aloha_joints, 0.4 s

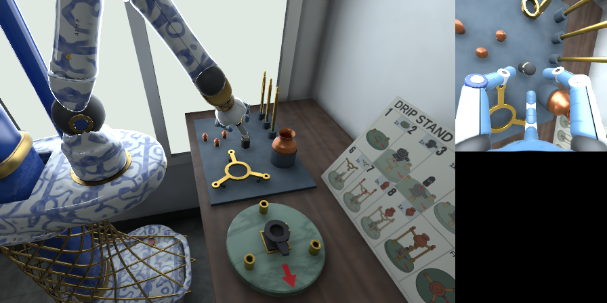R joints -18 15 -23 134 79 29 -54, 481 72 109, 41 36 -84, 88 -38 27, 50, tips 0 -37 146, 27 15 145, -26 15 146. Torso joints 496. Base. Camera 311 -586 574, 14 75 -64, 98 -19 -1
[-0.306, 0.260, -0.400, 2.343, 1.371, 0.507, -0.951, 0.35, 0.000, -0.037, 0.146, 0.027, 0.015, 0.145, -0.026, 0.015, 0.146, 0.496, 0.000, 0.000, 0.000]

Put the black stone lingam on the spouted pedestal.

[-0.301, 0.281, -0.390, 2.338, 1.406, 0.504, -0.985, 0.38, 0.000, -0.035, 0.146, 0.030, 0.017, 0.146, -0.031, 0.017, 0.146, 0.496, 0.000, 0.000, 0.000]
